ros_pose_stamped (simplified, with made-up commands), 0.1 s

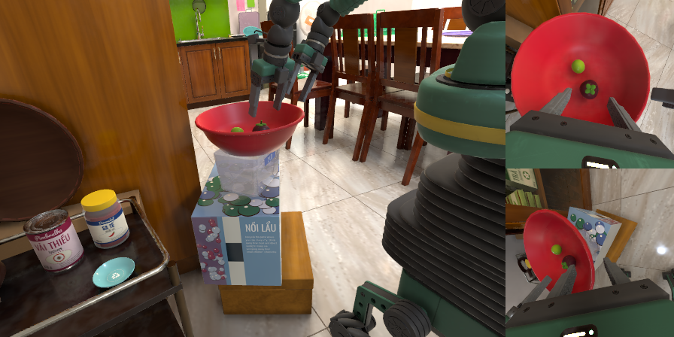R 624 89 702, 1 50 -86, -2 -86 -50, 62. L 576 241 695, 34 3 -94, 8 -100 0, 81. Base. Camera -120 704 920, 77 -45 -45, -53 -84 -7
right_pose: {position: {x: 0.6239, y: 0.0893, z: 0.7020}, orientation: {x: -0.966, y: 0.009, z: -0.003, w: 0.260}}
right_gripper: {position: 0.0620}
left_pose: {position: {x: 0.5759, y: 0.2409, z: 0.6948}, orientation: {x: -0.984, y: -0.042, z: -0.174, w: 0.007}}
left_gripper: {position: 0.0813}
base: {forward: 0.0000, left: 0.0000, turn_left: 0.000}

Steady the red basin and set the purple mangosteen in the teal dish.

right_pose: {position: {x: 0.6238, y: 0.0923, z: 0.6964}, orientation: {x: -0.966, y: 0.009, z: -0.003, w: 0.260}}
base: {forward: 0.0000, left: 0.0002, turn_left: 0.000}
